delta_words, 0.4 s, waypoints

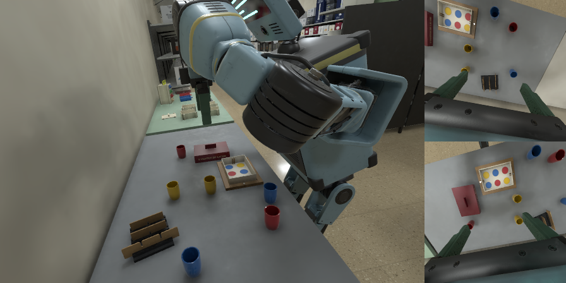R -44 175 805, 0 100 0, 16 0 -99, 110. L -39 154 510, 0 100 0, 16 0 -99, 110. Base. Camera 546, -4 43 90, 99 10 0

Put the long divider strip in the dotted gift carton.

R left 10 down 16 away 11 cw 3 close 40 L left 11 down 17 near 5 ccw 1 close 40
